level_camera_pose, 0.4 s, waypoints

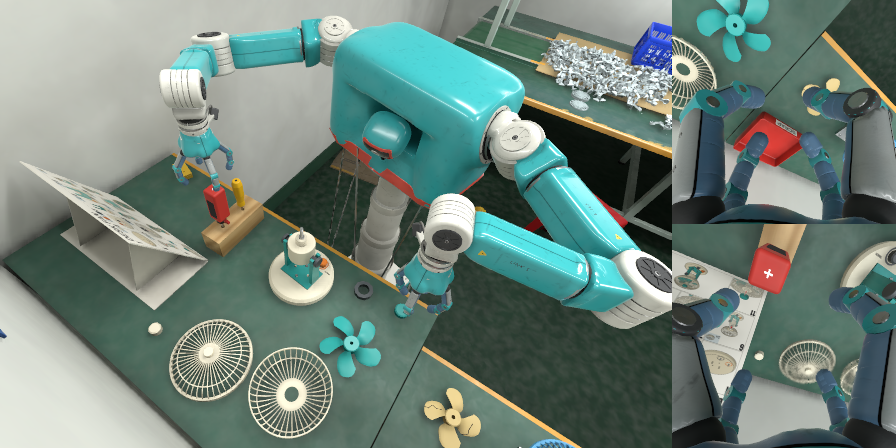R -259 582 602, -1 100 0, 57 0 -82, 89, tips 0 -51 123, 52 0 123, 0 51 123, -51 0 123. L 206 600 305, 3 100 -8, 63 4 78, 44, tips 0 29 123, 29 0 123, 0 -29 123, -29 0 123. Base. Camera 901, 6 78 63, 100 -8 0
R435646401499600500557500418089t500500500i500500500m500500500r500500500 L551650326503600492563504578044t500500500i500500500m500500500r500500500 B500500500

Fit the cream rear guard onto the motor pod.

R435646401500600500557500418090i501500500r499500500 L527665324504599486512513598044
